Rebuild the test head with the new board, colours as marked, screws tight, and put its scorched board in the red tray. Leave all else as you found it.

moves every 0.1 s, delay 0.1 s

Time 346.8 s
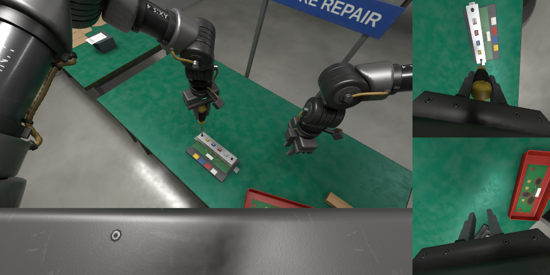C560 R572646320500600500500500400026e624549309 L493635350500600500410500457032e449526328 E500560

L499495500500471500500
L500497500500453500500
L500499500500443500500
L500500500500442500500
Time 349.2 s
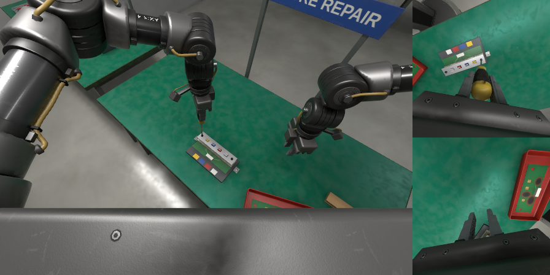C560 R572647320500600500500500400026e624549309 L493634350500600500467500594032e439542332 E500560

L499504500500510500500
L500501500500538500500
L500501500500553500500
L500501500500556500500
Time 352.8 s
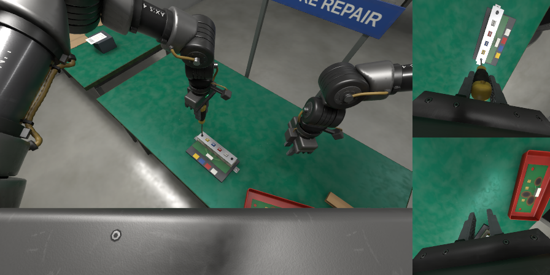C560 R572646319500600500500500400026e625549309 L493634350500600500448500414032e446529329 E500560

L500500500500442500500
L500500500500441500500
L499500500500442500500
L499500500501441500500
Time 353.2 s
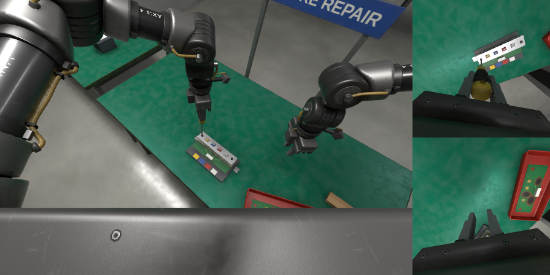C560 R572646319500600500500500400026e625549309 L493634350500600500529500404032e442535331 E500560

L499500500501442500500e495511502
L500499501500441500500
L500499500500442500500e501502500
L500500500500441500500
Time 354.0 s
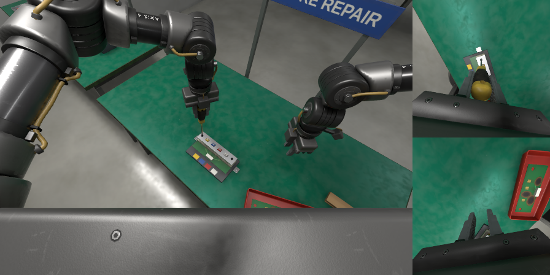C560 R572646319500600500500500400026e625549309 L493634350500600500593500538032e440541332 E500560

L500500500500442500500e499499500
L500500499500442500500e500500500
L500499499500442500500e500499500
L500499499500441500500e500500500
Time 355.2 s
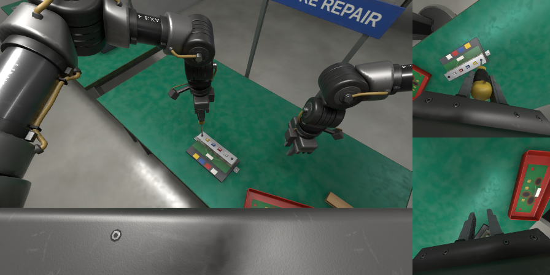C560 R572646320500600500500500400026e625549310 L493635350500600500499500600032e440540332 E500560

L500501500500556500500
L500501500500555500500
L500501500500556500500
L500501500500556500500
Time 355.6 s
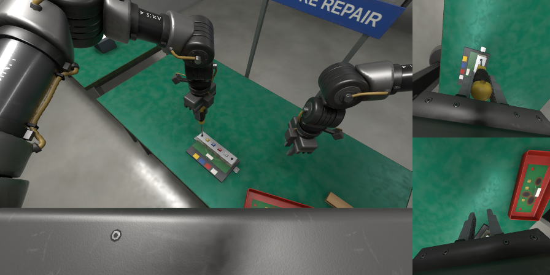C560 R572646320500600500500500400026e625549309 L493635350500600500571500571032e442536331 E500560

L500501500500555500500
L500501500500555500500e511486496
L500501500500556500500e508491497
L500501500500556501500e505498499
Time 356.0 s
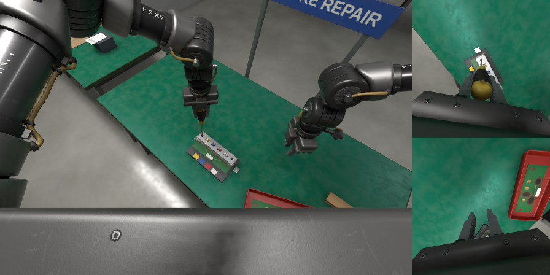C560 R572646320500600500500500400026e625549309 L493635350500600500600500499032e445531330 E500560

L500501500500556500500e502501500
L500501500500556500500e501500500
L500501500500555500500e501501500
L500501500500556500500e502501500
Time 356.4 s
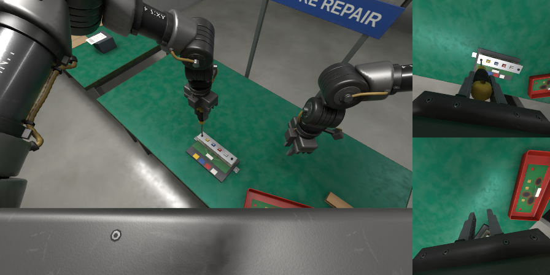C560 R572646320500600500500500400026e625549309 L493635350500600500569500428032e446530330 E500560

L500501500500556500500e502500500
L500501500500555500500e500500500
L500501500500555500500e501500500
L499501500500556500500e500501500
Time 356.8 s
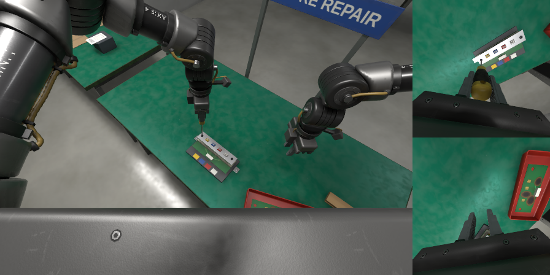C560 R572646320500600500500500400026e625549310 L493635350500600500498500400032e446529330 E500560

L499501500500557500500e498503501
L499501500500555500500e498504501
L499501500500555500500
L499501500500544500500
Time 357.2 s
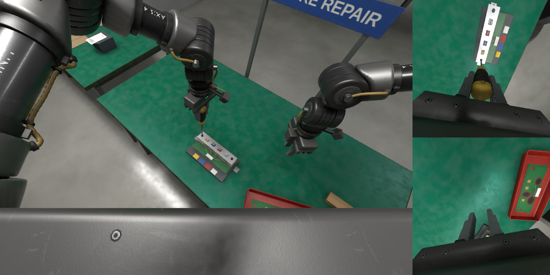C560 R572646320500600500500500400026e625549309 L493635350500600500427500432032e446530330 E500560

L500501500500523501500
hold
hold
hold
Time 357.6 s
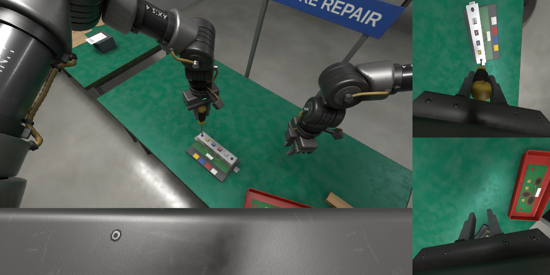C560 R572646320500600500500500400026e624549309 L493635350500600500410500457032e448528329 E500560

L499498500500496500500
L499496500500490500500
L499495500500471500500
L500497500500453500500
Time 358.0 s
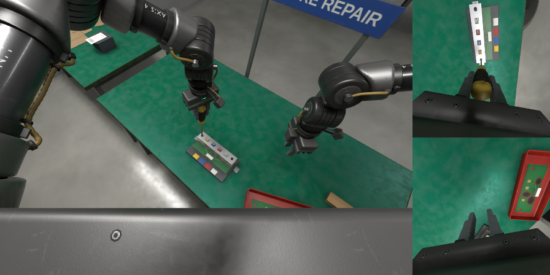C560 R572646319500600500500500400026e625549309 L493634350500600500414500448032e447527329 E500560

L501499500500443500500
L500500501500442500500
L500500501500442500500
L500500501501441500500
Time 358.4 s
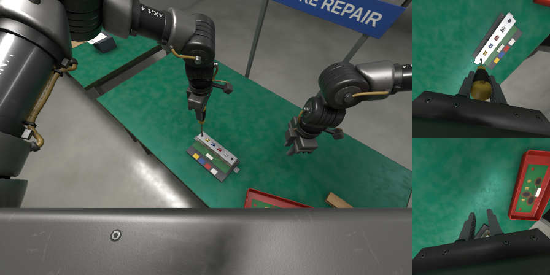C560 R572646319500600500500500400026e625549309 L493634350500600500477500403032e444532330 E500560

L500500500500442500500
L500499500500442500500
L499500500500441500500
L499500500500442500500e498506501
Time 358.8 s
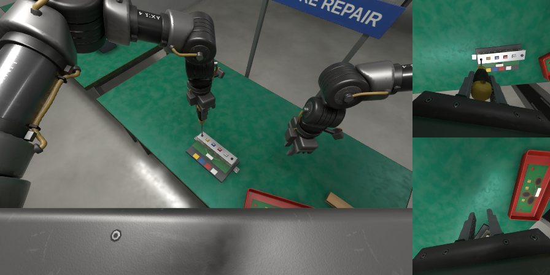C560 R572646319500600500500500400026e625549309 L493634350500600500557500418032e441539332 E500560

L500500500500442500500
L500499499500442501500e500499500
L500500499500442501500e501501500
L500499500501442500500e501495499
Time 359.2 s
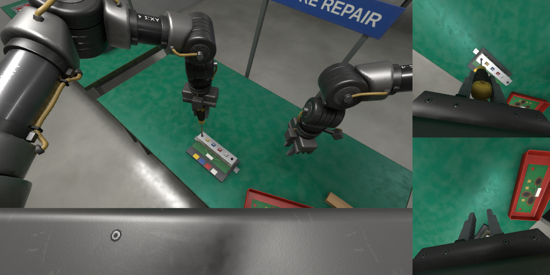C560 R572646319500600500500500400026e625549309 L493634350500600500599500486032e440542332 E500560

L500500499501441500500
L499499499500442500500e500499500
L499499500500442500500e501498500
L500500500500442500500e500497500
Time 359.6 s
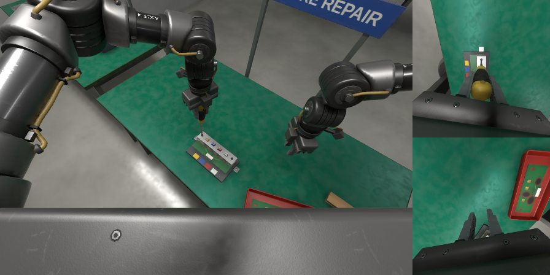C560 R572646319500600500500500400026e625549309 L493634350500600500577500564032e440541332 E500560

L500501499500441500500e500501500
L500500499500441500500e500500500
L499500499500442500500e500501500
L499500499500445500500e500500500
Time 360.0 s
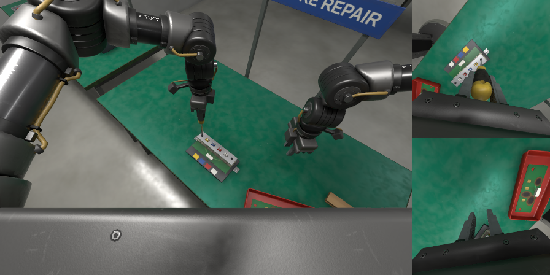C560 R572646319500600500500500400026e624549309 L493634350500600500504500600032e440541332 E500560

L499502499500457500500
L500504500500477500500
L500504500500509500500
L500502500500538500500e504491499
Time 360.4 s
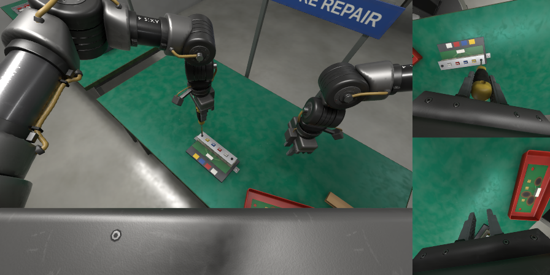C560 R572646320500600500500500400026e625549309 L493635350500600500457500590032e439542332 E500560

L500501500500553500500
L500501500500557500500
L500501500500556500500
L500501501500556500500
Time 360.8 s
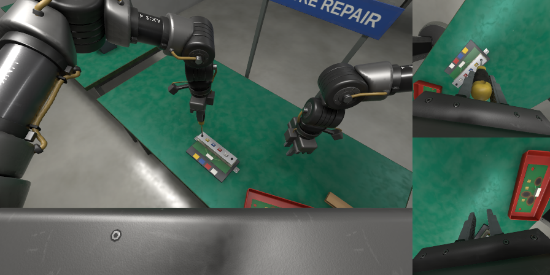C560 R572647320500600500500500400026e625549310 L493636350500600500529500596032e441539332 E500560

L500501500500555500500
L500501500500556500500
L500501500500556500500
L500501500500556500500e511487496
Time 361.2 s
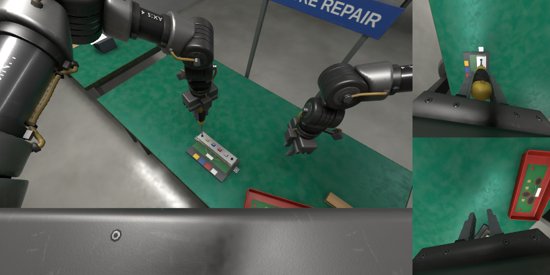C560 R572647320500600500500500400026e625549310 L493636350500600500589500546032e443534331 E500560

L500501500500555500500e510489496
L501501500500555501500e506496498
L500501500500556500500e502501500
L500501500500556500500e501500500
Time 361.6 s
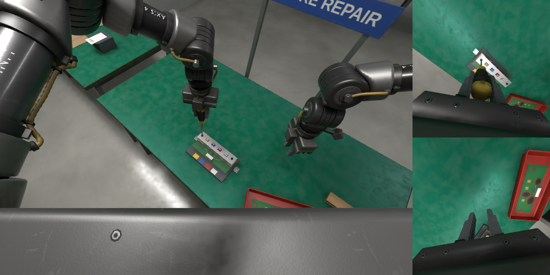C560 R572646319500600500500500400026e624549310 L493635350500600500595500470032e446530330 E500560

L500501500500556500500e500501500
L500501500500556500500e500504501
L500501500500555500500
L499501500500555500500e501500500
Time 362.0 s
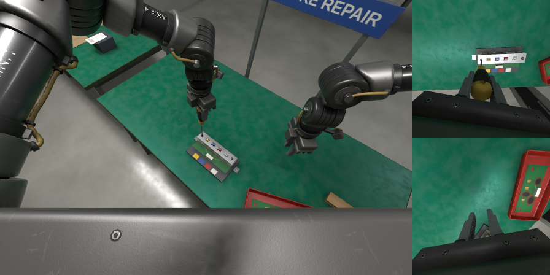C560 R572646320500600500500500400026e625549309 L493636350500600500545500411032e446530330 E500560

L500501500500556500500e501501500
L499501500500556500500e499503501
L499501500500556500500e501500500
L499501500500556500500e498503501
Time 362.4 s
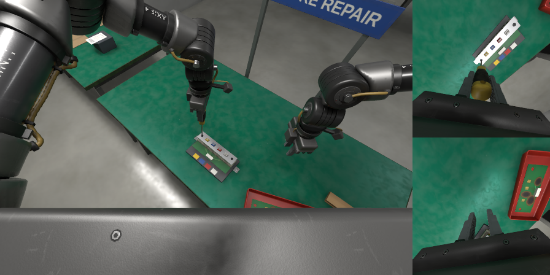C560 R572646320500600500500500400026e625549309 L493636350500600500468500405032e446529330 E500560

L499501500500556500500
L499501500500552500500
L500501500500534500500
L500501500500513501500
